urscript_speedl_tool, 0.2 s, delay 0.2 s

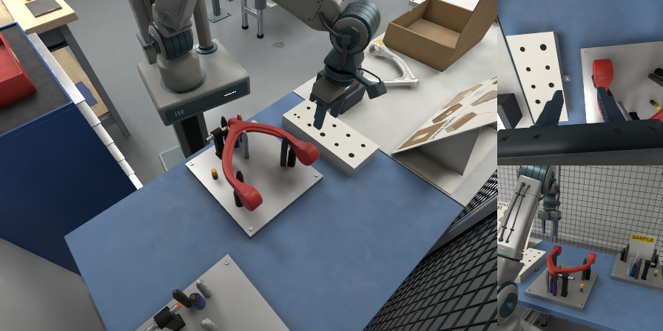R 167 489 483, -3 100 2, -76 -2 -65, 50. Camera 711, -4 81 58, 100 4 0

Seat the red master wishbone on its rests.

halt
